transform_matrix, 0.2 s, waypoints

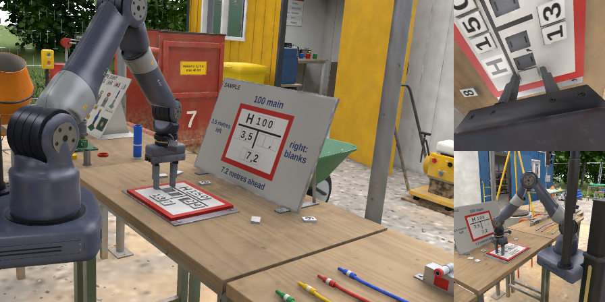R 389 304 27, 0 0 -100, -95 -30 0, 45. Base. Camera 70 -1060 486, 34 91 -24, 94 -34 6
matrix: 0.297 -0.955 -0.003 0.389 -0.955 -0.297 -0.005 0.304 0.004 0.004 -1.000 0.027; gripper: 0.045
base: 0.000 0.000 0.000

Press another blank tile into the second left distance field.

matrix: 0.297 -0.955 -0.002 0.390 -0.955 -0.297 -0.004 0.303 0.003 0.003 -1.000 0.028
